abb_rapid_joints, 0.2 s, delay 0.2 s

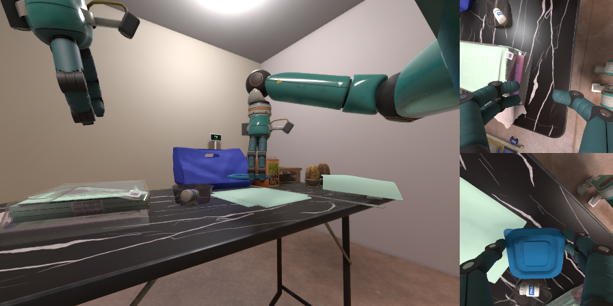R joints 89 89 -35 97 -84 105 82, 518 -387 90, -1 1 -100, -65 76 2, 91, tips 0 -57 146, 12 50 147, -12 52 147. L joints 129 46 -55 113 -93 96 -86, 473 -37 179, 33 -24 -91, -94 -1 -33, 46, tips 0 32 130, 12 -31 131, -12 -31 131. Torso joints 267. Camera 158 -50 126, 83 -56 4, -56 -83 0
T_ROB_R: MoveAbsJ [89.1,89.4,-35.4,97.1,-83.8,105.2,82.1], vmax, fine, tool0;
T_ROB_R: g_MoveTo 90.9;
T_ROB_R: Set_thumb [0.0,-56.8,145.6];
T_ROB_R: Set_index [11.5,50.0,146.7];
T_ROB_R: Set_middle [-11.5,52.4,146.5];
T_ROB_L: MoveAbsJ [128.8,45.6,-55.3,112.8,-93.2,96.1,-86.1], vmax, fine, tool0;
T_ROB_L: g_MoveTo 45.6;
T_ROB_L: Set_thumb [0.0,31.8,129.6];
T_ROB_L: Set_index [11.5,-31.1,130.9];
T_ROB_L: Set_middle [-11.5,-30.7,131.2];
Set_torso [266.6];

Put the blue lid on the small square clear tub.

T_ROB_R: MoveAbsJ [110.5,71.0,-53.6,75.3,-91.3,106.3,49.3], vmax, fine, tool0;
T_ROB_R: g_MoveTo 75.8;
T_ROB_R: Set_thumb [0.0,-47.4,146.6];
T_ROB_R: Set_index [11.5,43.2,146.9];
T_ROB_R: Set_middle [-11.5,44.4,146.8];
T_ROB_L: MoveAbsJ [129.1,45.6,-55.2,112.7,-92.9,96.3,-86.1], vmax, fine, tool0;
T_ROB_L: g_MoveTo 45.8;
T_ROB_L: Set_thumb [0.0,32.5,130.2];
T_ROB_L: Set_index [11.5,-31.2,130.8];
T_ROB_L: Set_middle [-11.5,-30.8,131.1];
Set_torso [264.6];
